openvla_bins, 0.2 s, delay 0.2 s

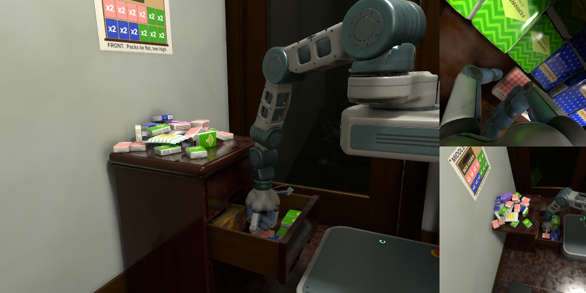R 142 286 1013, 2 97 23, -52 21 -83, 60, tips 0 -40 157, -23 0 97, 0 39 158, 15 0 129. Base. Camera 793, -4 -97 -23

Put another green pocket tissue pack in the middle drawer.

128 126 128 118 127 133 99 128 128 128 128 128 128 128 128 128 128 128 128 128 128 128
